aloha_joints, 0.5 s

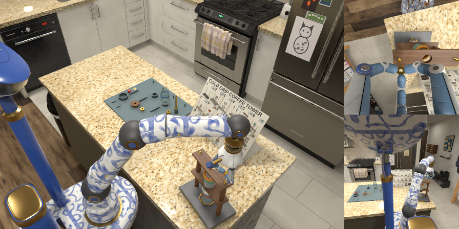R joints 39 25 -4 64 2 91 -91, 430 -329 314, 0 1 -100, 67 75 1, 15, tips 0 -18 133, 13 7 133, -13 7 133. Torso joints 590. Base. Camera -113 -633 1163, 49 54 -68, 74 -67 0
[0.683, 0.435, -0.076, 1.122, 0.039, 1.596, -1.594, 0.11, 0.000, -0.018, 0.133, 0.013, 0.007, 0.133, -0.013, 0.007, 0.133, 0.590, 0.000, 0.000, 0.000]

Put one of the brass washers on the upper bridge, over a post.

[0.690, 0.428, -0.078, 1.219, 0.039, 1.508, -1.606, 0.00, 0.000, -0.015, 0.131, 0.009, 0.005, 0.130, -0.009, 0.005, 0.130, 0.590, 0.000, 0.000, 0.000]
